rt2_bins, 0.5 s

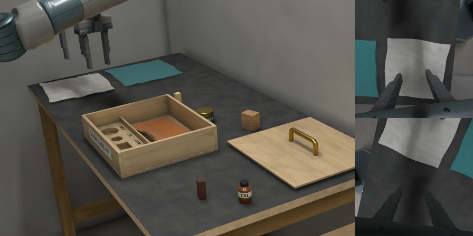R 590 -124 147, -1 -1 -100, 91 -42 0, 60. L 669 49 147, 0 0 -100, -91 42 0, 60. Base. Camera -991 -1417 741, 79 49 -38, 50 -86 -9

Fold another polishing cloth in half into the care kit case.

0 144 188 99 129 127 97 135 163 176 99 129 129 97 135 128 128 128
